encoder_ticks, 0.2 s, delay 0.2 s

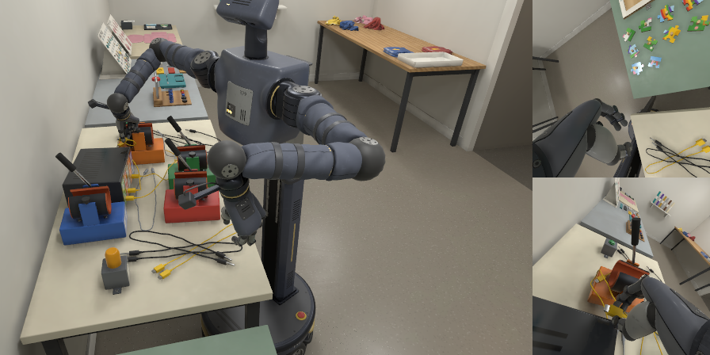R joints 60 93 -87 118 -118 99 -13, 283 -546 969, 9 -8 -99, -70 -71 0, 12, tips 15 32 124, 24 58 125, 6 61 126, -10 43 56, -22 42 51. L joints 91 70 -82 96 -80 112 -64, 440 372 1134, -23 -63 -74, 14 -78 61, 28, tips 15 -25 124, 24 -69 126, 6 -68 125, -10 -40 66, -22 -39 60. Torso joints 794. Base. Camera 886 941 1711, -59 -62 -52, -74 68 4
2732,3112,1053,3390,703,3175,1895,12,15,32,124,24,58,125,6,61,126,-10,43,56,-22,42,51,3086,2847,1111,3138,1142,3319,1319,28,15,-25,124,24,-69,126,6,-68,125,-10,-40,66,-22,-39,60,794,0,0,2048

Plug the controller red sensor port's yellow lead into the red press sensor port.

2665,3095,1011,3533,628,3162,2002,0,18,61,111,21,44,119,5,46,119,-10,43,56,-21,42,52,3086,2847,1111,3139,1142,3319,1320,28,15,-26,124,24,-69,126,6,-68,125,-10,-40,66,-21,-39,60,794,0,0,2048
